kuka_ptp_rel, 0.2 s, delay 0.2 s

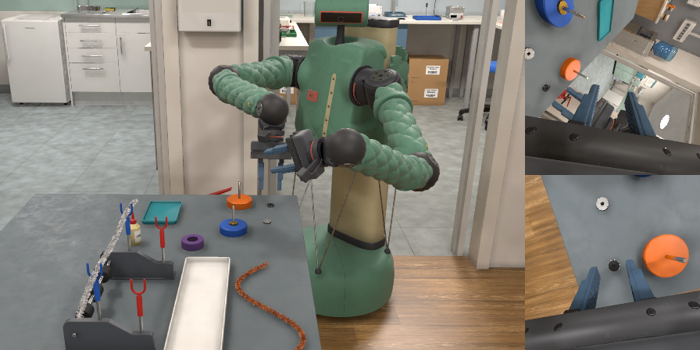R joints 96 -15 -89 55 87 -76 27, 834 448 61, 22 22 -95, 70 -71 0, 38. L joints 65 50 -28 60 121 -94 34, 923 552 181, 22 -92 -34, 23 -29 93, 38. Torso joints 441. Camera 1857 1546 654, -63 -69 -35, -74 67 1

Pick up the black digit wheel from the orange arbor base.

R: PTP_REL {A1 -0.22, A2 0.02, A3 -0.24, A4 0.05, A5 -0.09, A6 0.26, A7 0.08}
L: PTP_REL {A1 -1.72, A2 0.22, A3 1.77, A4 0.84, A5 2.50, A6 1.52, A7 1.76}
